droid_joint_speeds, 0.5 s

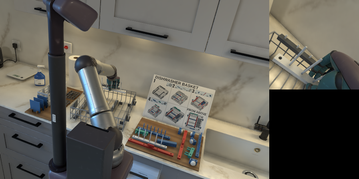R joints -51 52 -45 78 57 22 -26, 686 269 137, 13 3 -99, 97 21 13, 13, tips 16 31 124, 21 59 126, 4 59 125, -13 58 122, -28 55 109. Torso joints 785. Base. Camera -632 -269 900, 85 23 -47, 33 -94 13

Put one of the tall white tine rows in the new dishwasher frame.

[0.00, 0.32, 0.05, -0.18, 0.06, -0.14, 0.17, 1.00, 0.000, 0.000, 0.000, 0.000, 0.000, 0.000, 0.000, 0.000, 0.000, 0.000, 0.000, 0.000, 0.000, 0.000, 0.000, 0.001, 0.000, 0.000, 0.000]
